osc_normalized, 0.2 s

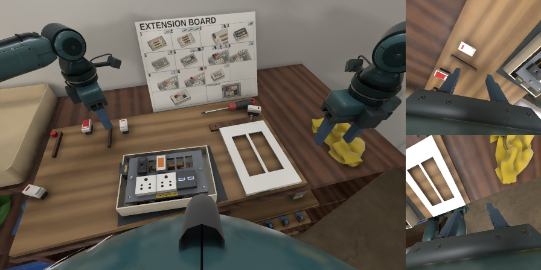R 399 -300 162, 0 -1 -100, 9 -100 1, 60. L 511 276 120, -1 -1 -100, -83 -56 2, 59. Base. Head 0 49. Camera 107 0 506, 66 0 -75, 0 -100 0

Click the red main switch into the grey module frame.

[0.000, 0.000, 0.000, 0.000, 0.000, 0.000, -0.09, 0.111, 0.265, -0.021, -0.003, -0.010, -0.199, -0.07, 0.000, 0.000, 0.000, 0.000, 0.000]
